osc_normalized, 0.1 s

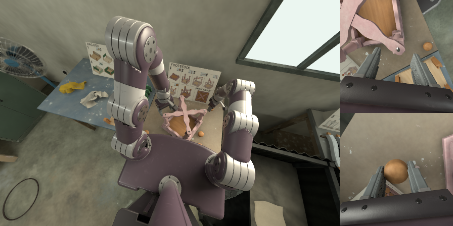R 547 -198 837, 2 0 -100, -83 55 -2, 45. L 322 129 1041, -4 -6 -100, -72 69 -1, 62. Base. Camera 5 16 1672, 44 12 -89, 26 -97 0

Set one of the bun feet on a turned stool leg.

[-0.063, 0.003, 0.115, 0.000, 0.000, 0.000, 0.26, 0.000, 0.000, 0.000, 0.000, 0.000, 0.000, -0.32, 0.000, 0.000, 0.000]
